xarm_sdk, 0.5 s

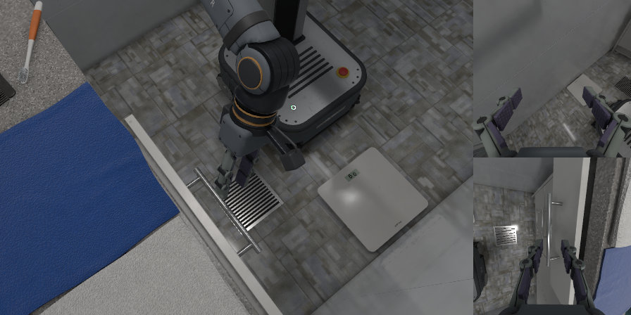R 396 -542 823, 18 -42 -89, 1 -90 43, 35. L 444 254 907, 69 -30 -66, -57 -78 -24, 106. Camera 576 -651 1459, -31 21 -93, 61 80 -3
right.set_servo_cartesian([395.7, -542.0, 823.3, 154.4, -9.0, 4.9])
right.set_gripper_position(279)
left.set_servo_cartesian([444.2, 254.4, 906.8, -160.3, -45.5, -50.6])
left.set_gripper_position(850)

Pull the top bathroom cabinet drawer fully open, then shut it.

right.set_servo_cartesian([395.3, -541.6, 801.9, 154.4, -9.0, 4.9])
left.set_servo_cartesian([443.9, 254.7, 885.5, -160.2, -45.5, -50.7])
